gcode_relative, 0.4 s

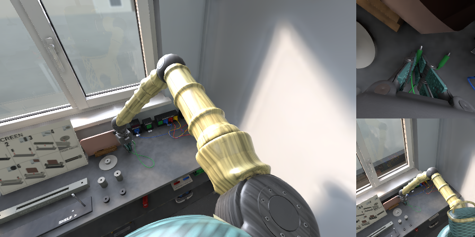R 809 -262 18, -1 0 -100, 3 -100 0, 9. Camera 110 -60 845, 54 -53 -66, -70 -72 0

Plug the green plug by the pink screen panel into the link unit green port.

G91 G1 X-2.3 Y-4.5 Z17.2 A0.0 B-0.5 C-0.8 S0.4
